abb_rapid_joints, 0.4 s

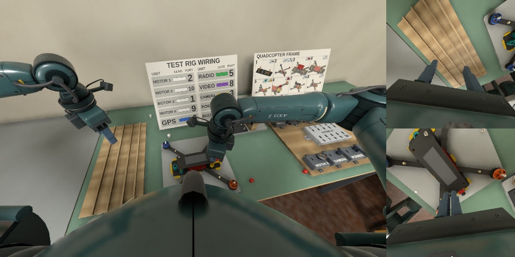R joints 84 31 -92 123 -97 88 -164, 335 -70 81, 0 1 -100, 97 -24 0, 5. L joints 119 67 -117 122 -82 84 16, 377 286 149, 1 0 -100, -59 -81 -1, 62. Torso joints 373. Base. Head 0 48. Camera 108 0 479, 67 0 -74, 0 -100 0
T_ROB_R: MoveAbsJ [84.2,31.1,-91.9,122.8,-97.1,88.2,-164.2], vmax, fine, tool0;
T_ROB_R: g_MoveTo 5.1;
T_ROB_L: MoveAbsJ [118.5,67.2,-116.9,122.1,-81.8,84.0,16.1], vmax, fine, tool0;
T_ROB_L: g_MoveTo 61.8;
Set_torso [372.6];
Set_base [0.0,0.0,0.0];
Set_head [0.1,47.9];

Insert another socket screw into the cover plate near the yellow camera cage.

T_ROB_R: MoveAbsJ [84.0,31.3,-92.1,122.7,-97.3,88.0,-164.2], vmax, fine, tool0;
T_ROB_R: g_MoveTo 0.0;
